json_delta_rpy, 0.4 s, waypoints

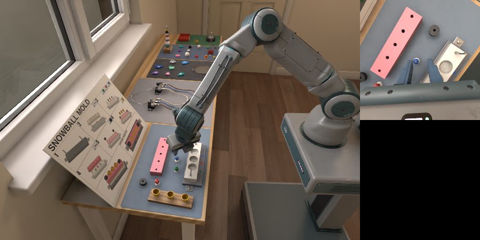R 611 89 61, 18 -30 -94, -85 -53 0, 30. Base. Camera 557 713 740, 6 -76 -64, -100 -6 -3

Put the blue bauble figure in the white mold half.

{"arm": {"position": {"x": 13.4, "y": 0.4, "z": -4.7}, "rotation": {"roll": -3.2, "pitch": -2.4, "yaw": 40.6}}}
